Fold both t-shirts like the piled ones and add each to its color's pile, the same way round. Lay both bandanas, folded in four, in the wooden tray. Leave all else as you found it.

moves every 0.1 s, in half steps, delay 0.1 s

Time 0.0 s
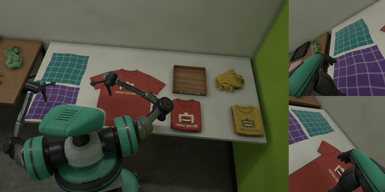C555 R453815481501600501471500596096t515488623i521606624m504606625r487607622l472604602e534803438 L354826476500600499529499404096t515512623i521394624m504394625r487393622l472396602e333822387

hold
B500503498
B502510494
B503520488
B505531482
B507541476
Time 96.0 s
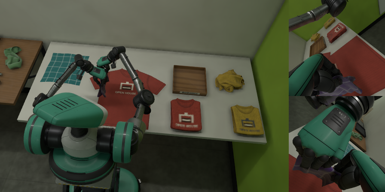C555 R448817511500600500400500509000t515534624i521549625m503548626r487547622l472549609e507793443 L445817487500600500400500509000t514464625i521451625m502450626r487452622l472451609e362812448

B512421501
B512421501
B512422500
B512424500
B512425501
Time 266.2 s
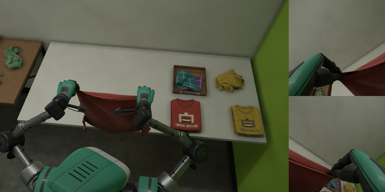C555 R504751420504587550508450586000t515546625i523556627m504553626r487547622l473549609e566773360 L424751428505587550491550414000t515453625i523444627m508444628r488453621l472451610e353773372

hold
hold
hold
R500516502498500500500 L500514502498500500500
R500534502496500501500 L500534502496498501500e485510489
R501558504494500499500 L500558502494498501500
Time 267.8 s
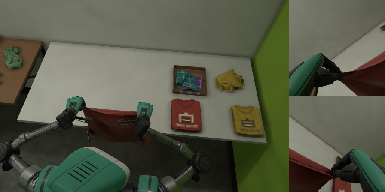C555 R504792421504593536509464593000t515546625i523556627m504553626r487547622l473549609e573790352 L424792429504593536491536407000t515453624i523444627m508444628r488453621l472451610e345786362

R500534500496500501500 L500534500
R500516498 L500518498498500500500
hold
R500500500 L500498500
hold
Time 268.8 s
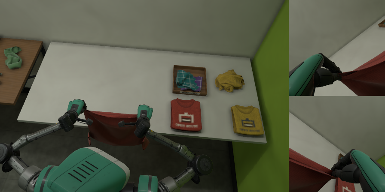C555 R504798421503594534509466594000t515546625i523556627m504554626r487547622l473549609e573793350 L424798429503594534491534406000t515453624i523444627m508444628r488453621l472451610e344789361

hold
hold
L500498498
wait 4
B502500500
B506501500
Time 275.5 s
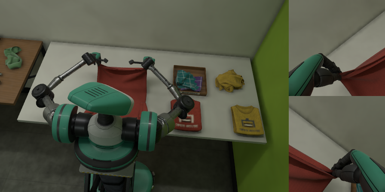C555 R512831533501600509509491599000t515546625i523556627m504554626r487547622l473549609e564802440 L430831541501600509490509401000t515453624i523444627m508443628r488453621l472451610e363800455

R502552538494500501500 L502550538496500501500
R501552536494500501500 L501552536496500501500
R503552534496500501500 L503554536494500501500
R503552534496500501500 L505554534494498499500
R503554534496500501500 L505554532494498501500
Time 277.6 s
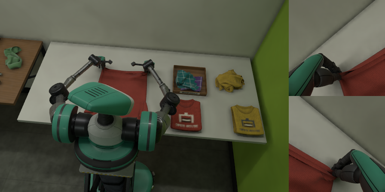C555 R514862552500600500509500600000t515546625i523557627m504554626r487547622l473549609e545808450 L432860560500600500490500401000t515453624i523444627m508443628r488453621l472451610e383807463

L518464498500508500500
L522466495500508500500
L526472497500508500500
L530476496500510500500e508486509
L532480495500510500500
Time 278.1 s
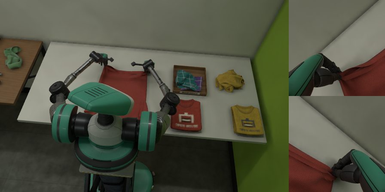C555 R514862552500600500509500600000t515546625i523557627m504554626r487547622l473549609e545808450 L437853559500600500482500402000t515453624i523444627m508443628r488453621l472451610e384805465

L532482495500508500500
L534486495500508500500
L536488495500508500500
L538492494500510500500
L538498496500510500500
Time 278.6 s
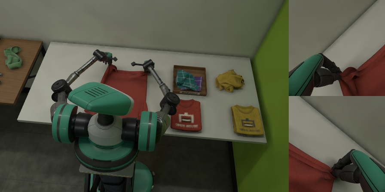C555 R514862552500600500509500600000t515546625i523557627m504554626r487547622l473549609e545808450 L446849558500600500475500403000t515453624i523444627m508443628r488453621l472451610e387803466

L536504497500508500500
L536510497500508500500
L536512495500508500500
L534516495500508500500
L532518495500506500500
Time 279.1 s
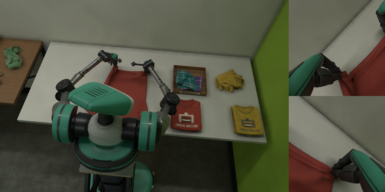C555 R514862552500600500509500600000t515546625i523557627m504554626r487547622l473549609e545808450 L455851557500600500468500405000t515453624i523444627m508443628r488453621l472451610e393803468

L530522496500506500500
L526526497500506500500
L522528497
L516528499502504500500
L514526497
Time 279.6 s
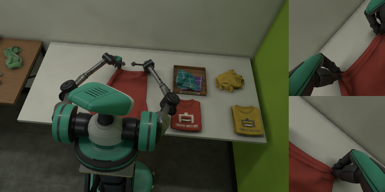C555 R514862552500600500509500600000t515546625i523557627m504554626r487547622l473549609e545808450 L462857556500600500463500407000t515453624i523444627m508443628r488453621l472451610e399805468

L510520498500502500500
L506512499
L502506500
hold
hold
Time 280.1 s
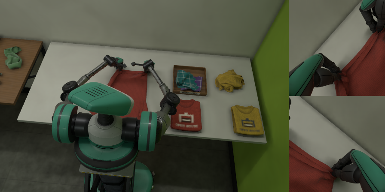C555 R514862552500600500509500600000t515546625i523557627m504554626r487547622l473549609e545808450 L464861556500600500462500407000t515453624i523444627m508443628r488453621l472451610e401807467

hold
hold
hold
L500502500
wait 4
L492496500500498500500
L482490500500496500500
L467484499500492500500e467492499
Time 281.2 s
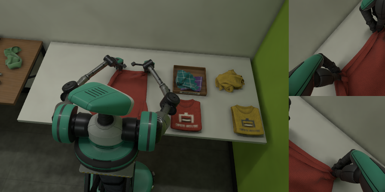C555 R514862552500600500509500600000t515546625i523557627m504554626r487547622l473549609e545808450 L463861556500600500463500407000t515453624i523444627m508443628r488453621l472451610e401807467

L457480499500490500500
L449484500500488500500
L449490502500488500500
L448498505500486500500
L448502505500486500500
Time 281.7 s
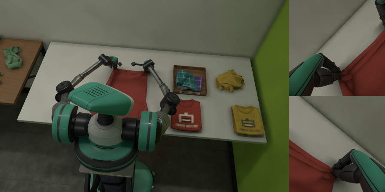C555 R514862552500600500509500600000t515546625i523557627m504554626r487547622l473549609e545808450 L453858556500600500471500404000t515453624i523444627m508443628r488453621l472451610e392806466

L448504505500486500500
L450506504500486500500
L450508506498486500500
L450512506498488500500
L457514507500490500500
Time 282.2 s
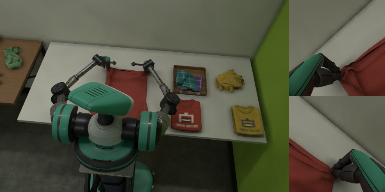C555 R514862552500600500509500600000t515546625i523557627m504554626r487547622l473549609e545808450 L440859557500600500483500401000t515453624i523444627m508443628r488453621l472451610e385807464

L464516505500490500500
L473514506500492500500
L481510506
hold
hold
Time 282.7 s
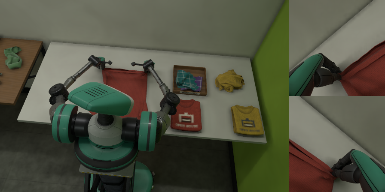C555 R514862552500600500509500600000t515546625i523557627m504554626r487547622l473549609e545808450 L431863559500600500490500400000t515453624i523444627m508443628r488453621l472451610e383808463

hold
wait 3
Rt505536480i495474488m500489494r500502500l499502500
Rt502516492i497488495m500499497r500508500l499506500 L500500500500498500500
Rt500490499i498503498m500509499r499520502l499515501
Rt500481500i498511499m501512499r500514500l500517500
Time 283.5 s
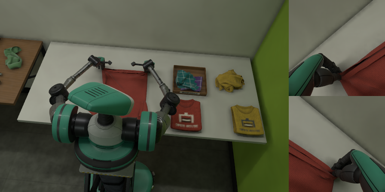C555 R514862552500600500509500600000t515547624i524557627m503555626r487549622l472551609e545808450 L431863559500600500491500400000t515453624i523444627m508443628r488453621l472451610e383808463

Rt501478500i498512499m501511500r501508499l500511500
Rt500486500i499508499m500506500r501504499l501506499
Rt500496500i500501499m500501500r500504500
Ri500498500
Rl500501500
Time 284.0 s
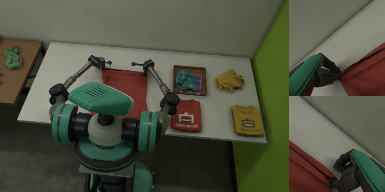C555 R514862552500600500509500600027t515526624i521568625m504567625r488566622l473568609e545808450 L431863559500600500491500400000t515453624i523444627m508443628r488453621l472451610e383808463

Ri500499500
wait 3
R501482504t499494500i500506500m500506501r500506500l500507500
R502464508t499488500i500512500m500512501r500511500l500512500
R498440500500498500500t500488500i500513500m500513500r500512500l500512500
R491430488500494500500t500492500i500508500r500508500
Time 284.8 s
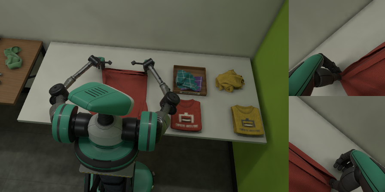C555 R514859553500600500509500600036t515521624i521572625m504572626r487573622l472575609e545807450 L431863559500600500491500400000t515453624i523444627m508443628r488453621l472451610e383808463

R479434466500486500500m500503500l500503500
R469448447500480500500 L500498498
R460462435500478500500
R455470432500476500500e536498478
R451480431498476500500e530498479 L500500500
